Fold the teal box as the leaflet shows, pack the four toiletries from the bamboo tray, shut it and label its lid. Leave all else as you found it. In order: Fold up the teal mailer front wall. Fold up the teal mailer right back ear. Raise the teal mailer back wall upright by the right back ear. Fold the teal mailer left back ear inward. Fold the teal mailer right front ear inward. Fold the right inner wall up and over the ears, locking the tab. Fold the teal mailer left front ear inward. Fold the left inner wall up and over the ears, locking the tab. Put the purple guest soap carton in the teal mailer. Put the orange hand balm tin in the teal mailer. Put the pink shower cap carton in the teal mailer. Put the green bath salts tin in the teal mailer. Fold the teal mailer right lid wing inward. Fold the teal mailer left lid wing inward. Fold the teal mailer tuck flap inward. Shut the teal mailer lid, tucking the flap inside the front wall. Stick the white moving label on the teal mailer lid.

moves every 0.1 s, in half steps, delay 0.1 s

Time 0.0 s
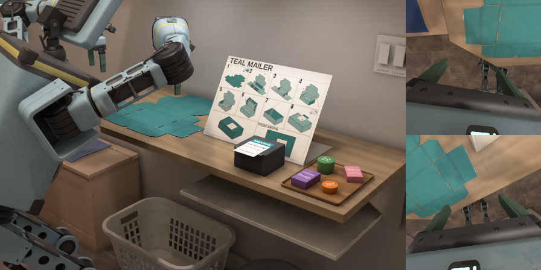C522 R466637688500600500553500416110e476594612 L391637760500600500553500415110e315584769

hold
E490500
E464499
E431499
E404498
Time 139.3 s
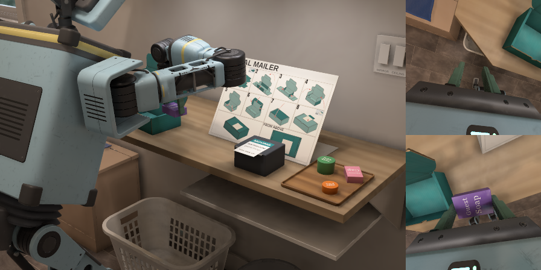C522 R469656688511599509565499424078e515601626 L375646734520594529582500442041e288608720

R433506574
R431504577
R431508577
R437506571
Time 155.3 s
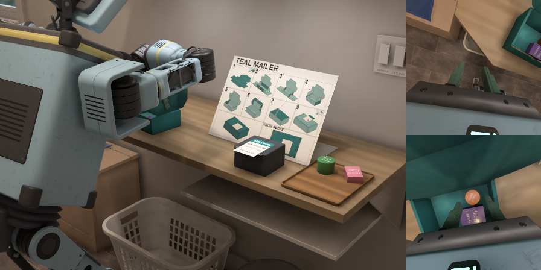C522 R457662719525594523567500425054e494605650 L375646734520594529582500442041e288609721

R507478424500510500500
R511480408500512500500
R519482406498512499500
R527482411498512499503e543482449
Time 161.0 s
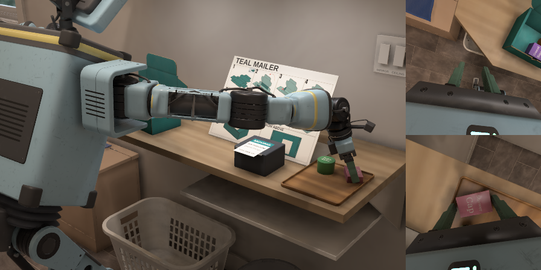C522 R608679605534594496490500401082e525612566 L375646734520594529582500442041e288609721

R498500499500500500497
hold
R500500500500500500497
hold
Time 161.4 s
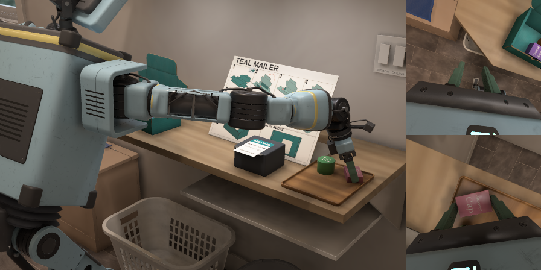C522 R608679605534594496490500401076e525612566 L375646734520594529582500442041e288609721

R500500500500500500497
R500500500
R500500500500500500497
hold
hold
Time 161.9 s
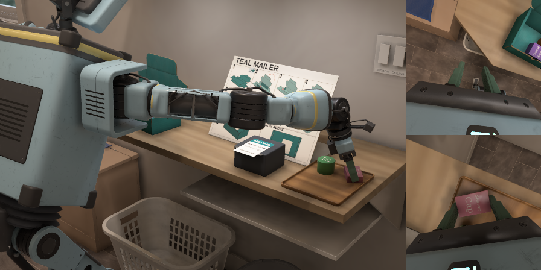C522 R608679605534594496490500401069e525612566 L375646734520594529582500442041e288609721

hold
R499460502
R496426502
R490428505500498500500
R480448509500496500500
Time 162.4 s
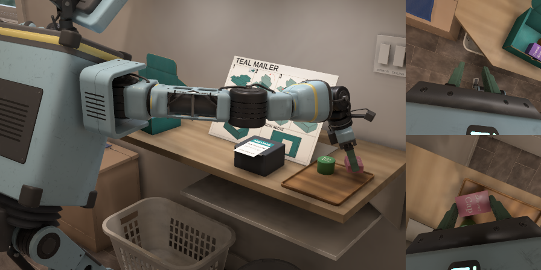C522 R608669605534594497490500401069e525610564 L375646734520594529582500442041e288609721

R464462520500494500500
R444472529500490500500
R427476537500488500500
R415476541500486500500
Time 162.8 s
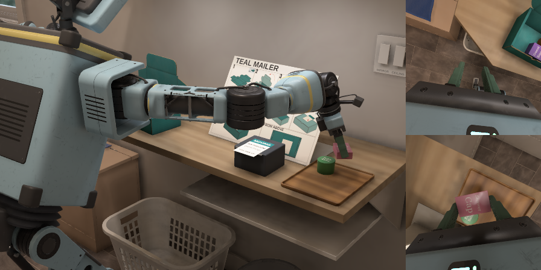C522 R598661610535594499496500400069e523608558 L375646734520594528582500442041e288609721

R410476545500484500500
R410476545499484502500
R410476545501486503500
R411478548501486503500
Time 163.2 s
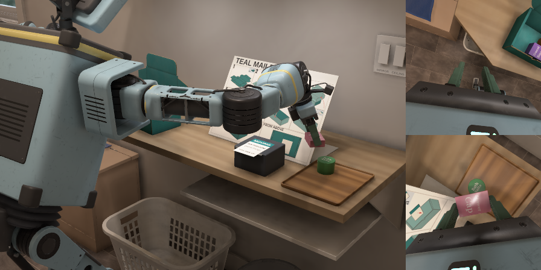C522 R578655620535594502508499400069e521607551 L375646734520594528582500442041e288609721

R412482551499484502500e503490502
R412486554499484502500
R416490556502486501500
R416496558502484501500
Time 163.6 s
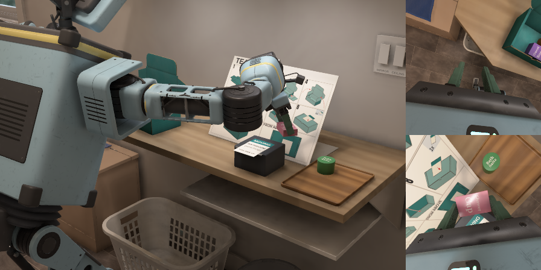C522 R559651631534594506519500402069e521606552 L375646734520594529582500442041e288608720

R415496560499484502500
R415496560499486502500e516488546
R415496560500486500500e514484549
R415494560502484501500
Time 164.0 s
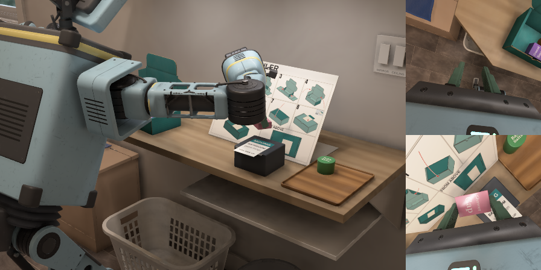C522 R540650644533594510530499405069e524605560 L375646734520594528582500442041e288608721

R415496560501484503500
R418498560499484502500
R417498561500484500500e507484575
R417498561500486500500
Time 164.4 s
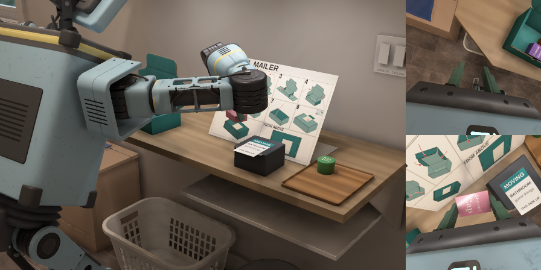C522 R521649657532594514542499409069e526602573 L375646734520594529582500442041e288609721

R420502563500486500500
R425510567501484503500
R428514570501484503500
R428516570500486500500e484494589
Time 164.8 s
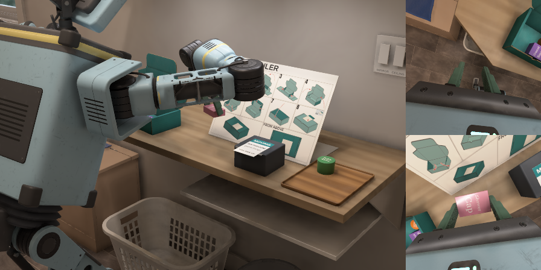C522 R504650671529594517552500414069e526600592 L375646734520594529582500442041e288608721

R426518569500486500500
R425516571502484501500
R428518570502484501500
R429514571500484500500e460500586
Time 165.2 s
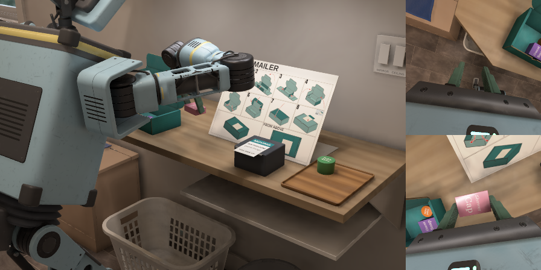C522 R487654687527594521561500421069e521601613 L375646734520594529582500442041e288608720

R428512573500488500500
R430510574500494500500
R432508575502496501500
R434506575e440504573
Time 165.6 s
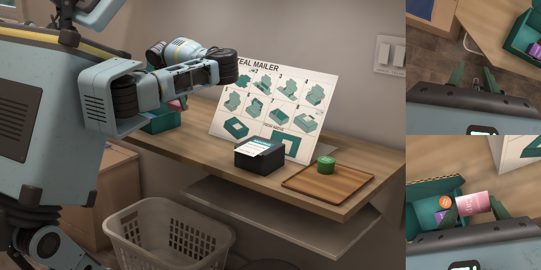C522 R471657704526594522567499426069e511602632 L375646734520594529582500442041e288608721

R435506577e430500574
R435504577
R432502578
R433506576
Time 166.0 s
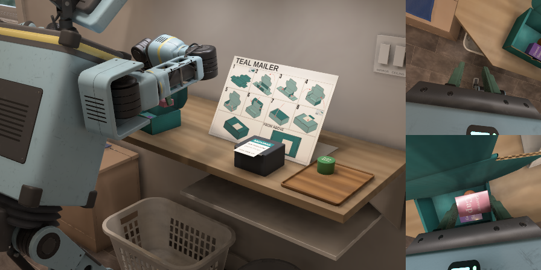C522 R457658721525594522567500426069e496603648 L375646734520594529582500442041e288609721

R435506577
R438504572e406504548
R462502545
R489500514
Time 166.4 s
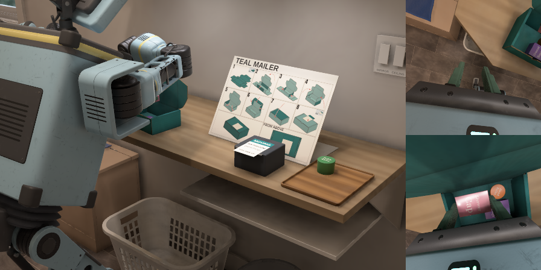C522 R442659736525594522567500426069e476605660 L374646734520594529582500442041e288609721

hold
hold
hold
hold
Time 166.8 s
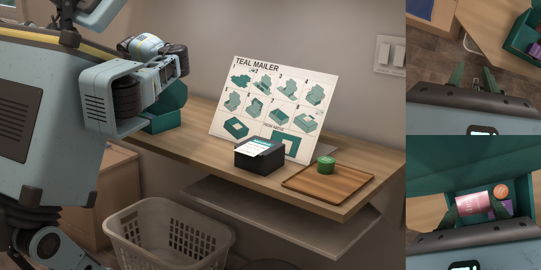C522 R442659737525594523567500426069e474605661 L375646734520594529582500442041e288609721

hold
R501500503
hold
hold
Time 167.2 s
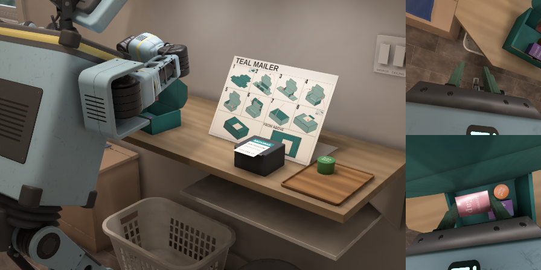C522 R442659737525594523567500426069e473605661 L375646734520594529582500442041e288609721

hold
R506536509
R512570515
R510572511
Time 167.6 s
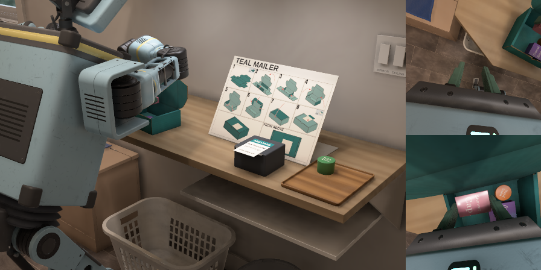C522 R443665738525594523567500426069e473607662 L375646734520594529582500442041e288609721

R504552505501500498500
R502536501
R500526500
R500520500e496504502
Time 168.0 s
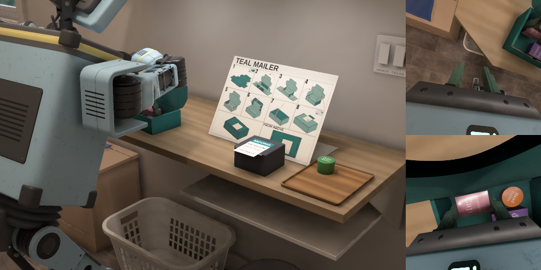C522 R444676740526594523567500426069e471614662 L375646734520594529582500442041e288609721

R500518500500500500509
R500510500
hold
hold
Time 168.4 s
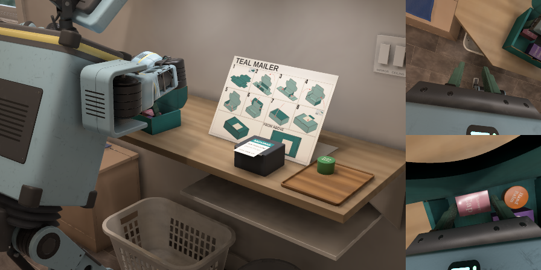C522 R444679740526594523567500426078e471615662 L375646734520594529582500442041e288609721

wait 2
R497458498
R494420494
R494422487
R497448482
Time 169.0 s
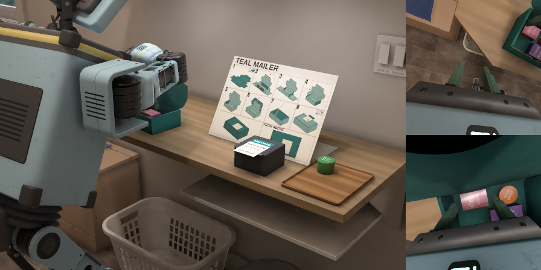C522 R443668739526594523567500426078e472611662 L375646734520594529582500442041e288609721

R505464473497498501500e525472490
R513476456497494501500
R525484433497490501500
R534488412496488502500
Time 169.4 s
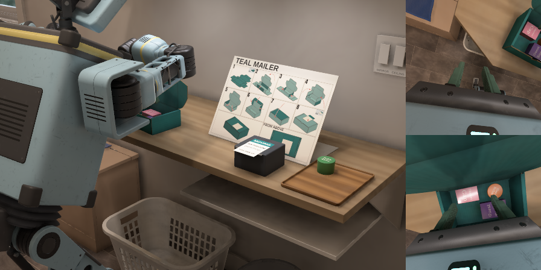C522 R445660731525594523570499428078e479605659 L374646734520594528582500442041e288608721

R541486405497488501500e587486444
R539488404497486501500e580484439
R539488404496486502500e577490433
R541486405496488502500e570490430
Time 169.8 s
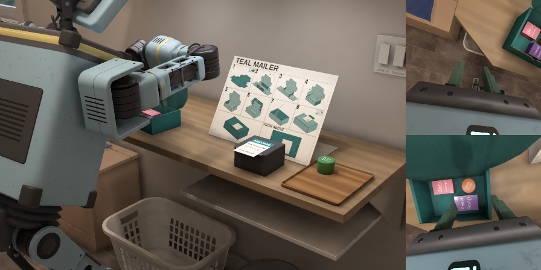C522 R453658710522595524577499436078e497602647 L375646734520594528582500442041e288609721

R545486410494488501500e564490427
R549484415494486501500e562492421
R556480417494486501500e557490413
R564476420497488501500
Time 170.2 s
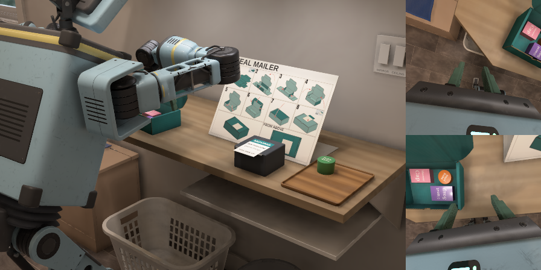C522 R464654690518596523583498444078e512600631 L375646734520594528582500442041e288609721

R568476422497488501500
R565478423494486501500
R567476424494486501500
R567476424497488501500
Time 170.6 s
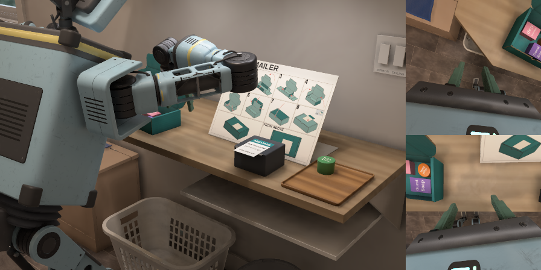C522 R478649673515596523588498453078e523599608 L375646734520594528582500442041e288608720

R568482429497488501500e514498386
R571488436496488500500
R579494441496488500500
R586500445497486501500
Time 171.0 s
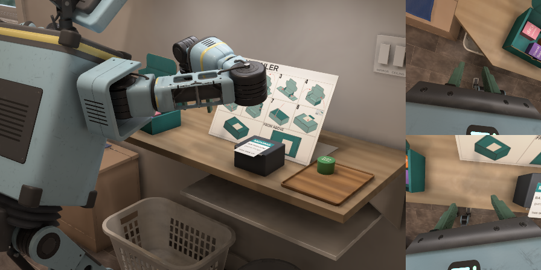C522 R494645657512597522592497462078e527600582 L375646734520594528582500442041e288609720

R589504447496486502500
R589504447497488501500
R589504447496488500500
R591504446496486500500
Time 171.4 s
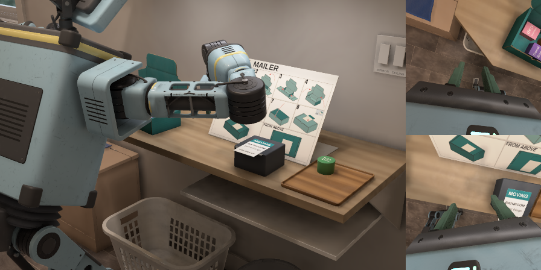C522 R514646646508597521596498471078e524604561 L375646734520594529582500442041e288609720

R591504446497486501500
R589506447497486501500
R590506450496486500500
R589508456496488500500
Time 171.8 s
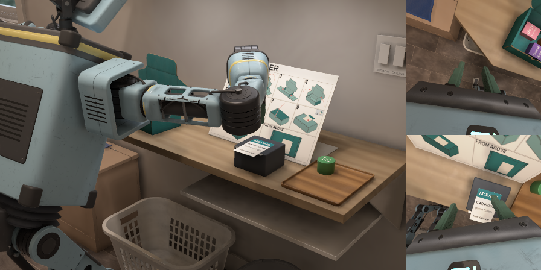C522 R534647634505598519598499482078e520606549 L375646734520594529582500442041e288609720

R591516465497488501500
R594524471497486501497
R596528475496486500500
R598528476497486498500
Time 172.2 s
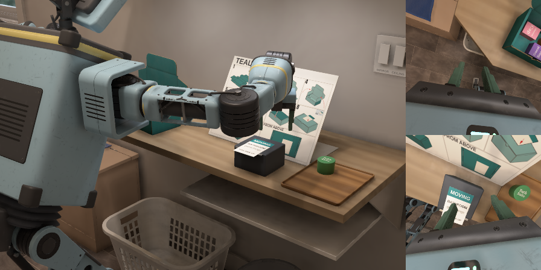C522 R554651626502598517600499492075e519607547 L375646734520594529582500442041e288609721

R598528476498488499500e515496533
R598528476497488501500e518494542
R598528479496486500500
R594530481497486498500
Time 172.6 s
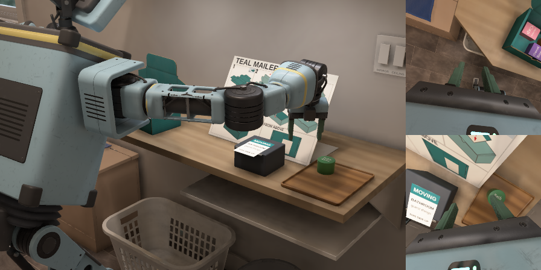C522 R576657620499599515600500502075e522607554 L375646734520594528582500442041e288608720

R570524487498490499500
R543522492498494499500
R521530497
R510540499
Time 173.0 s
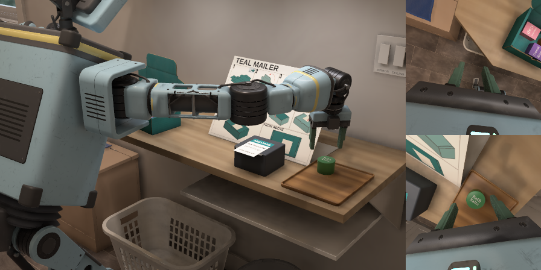C522 R589663617498599514600501508075e525608566 L375646734520594529582500442041e288609721

R504528500
hold
hold
hold
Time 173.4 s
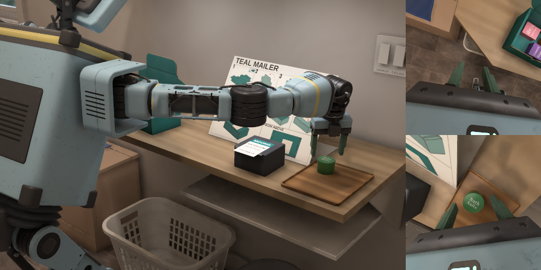C522 R590667617499599514600500508075e526610568 L375646734520594529582500442041e288609721

hold
R501514498
R499528497
R498532496
R499524497498498499500
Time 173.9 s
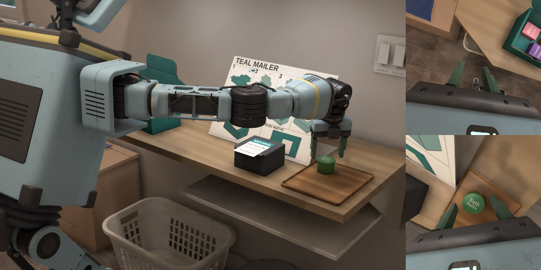C522 R590670617499599514600500508075e526611567 L375646734520594529582500442041e288609721

R498514499
R500504500500500500500
hold
R500500500500500500497
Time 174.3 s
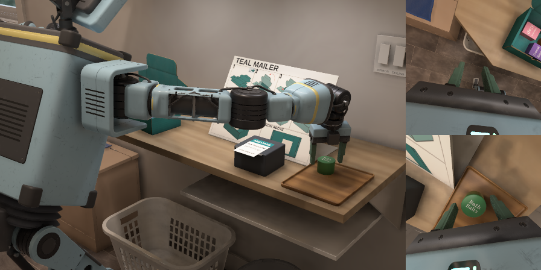C522 R590674617499599513600500509075e526612567 L375646734520594529582500442041e288609721

hold
hold
R500500500500500500497
hold
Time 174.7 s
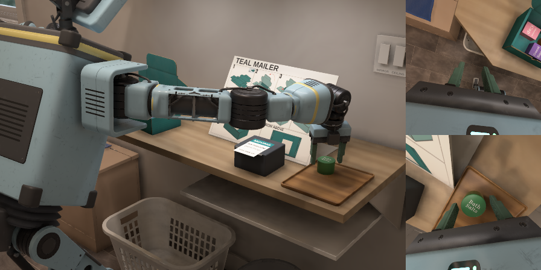C522 R590674617499599513600500509072e526612567 L375646734520594529582500442041e288609721

R500500500500500500497
hold
R500500500500500500497
hold
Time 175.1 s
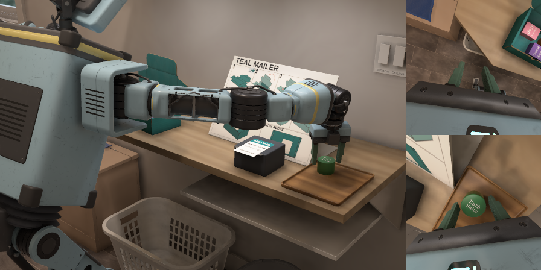C522 R590674617499599513600500509066e526612567 L375646734520594529582500442041e288609721

R500500500500500500497
hold
R500500500500500500497
hold
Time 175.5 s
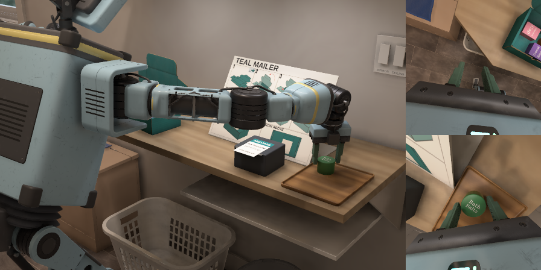C522 R590674617499599513600500509060e526612567 L375646734520594529582500442041e288609721

R500500500500500500497
hold
R500500500500500500497
hold
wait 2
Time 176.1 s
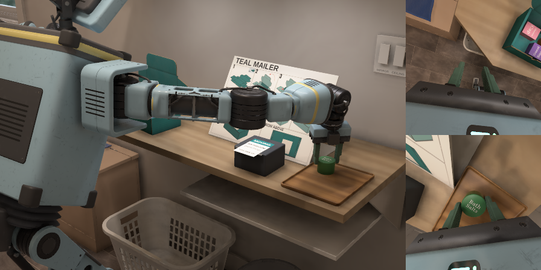C522 R590674617499599513600500509053e526612567 L375646734520594529582500442041e288609721

hold
R500458500
R496422500
R485422502500502500500e496470481
R472440504500504500500
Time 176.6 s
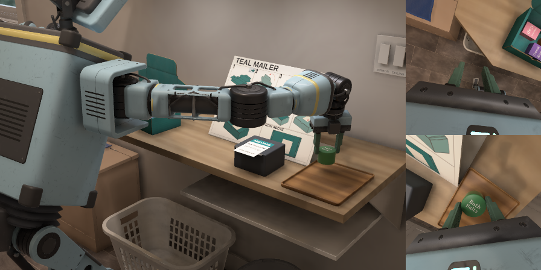C522 R589663617499599513600500509053e525609566 L375646734520594529582500442041e288609721

R450454504500510500500
R431460504502514501500
R416460506502514501500
R406458507499516502500
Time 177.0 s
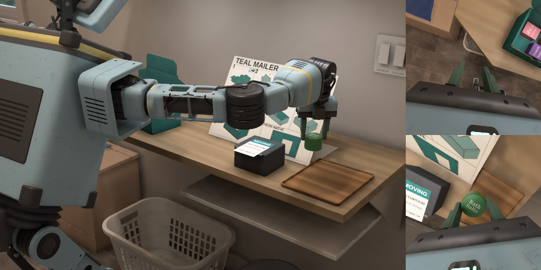C522 R577653618500599514600499501053e523606557 L375646734520594529582500442041e288609721

R403460508499516502500
R402460510502516501500
R402460509501518503500
R403460508501518503500
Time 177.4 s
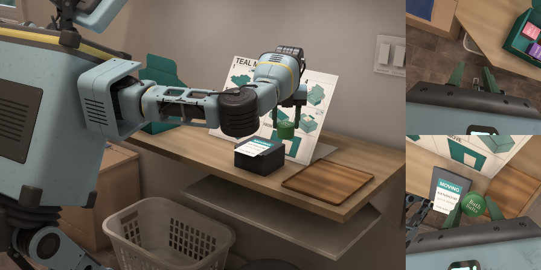C522 R555644619503599514599499488053e518606546 L375646734520594528582500442041e288609721

R407464513501516503500
R410470519501514503500
R413480530499514502500
R414488543499516502500
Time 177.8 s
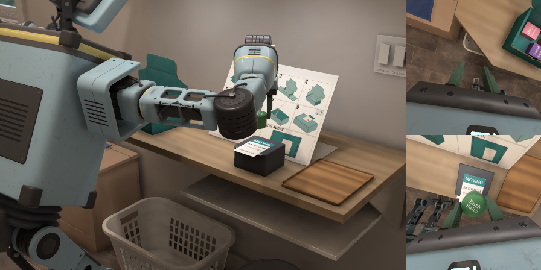C522 R535637622504599513597500476053e517606542 L375646734520594529582500442041e288609721

R413492552501516503500
R411494555502516501500e520482550
R411496555500516500500e522476559 Le500494500
R411496555499516502500e524474571
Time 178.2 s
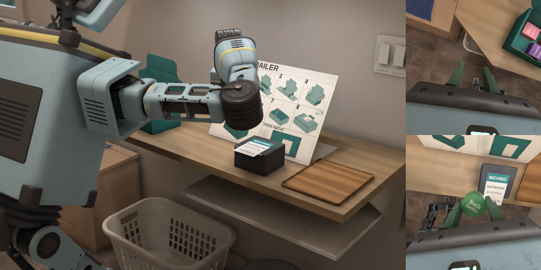C522 R516635633506599513593499464053e520604551 L375645734520594529582500442041e288608721

R411494555501518503500
R413492556502518501500
R416498556501516503500
R425502557501516503500e505472593
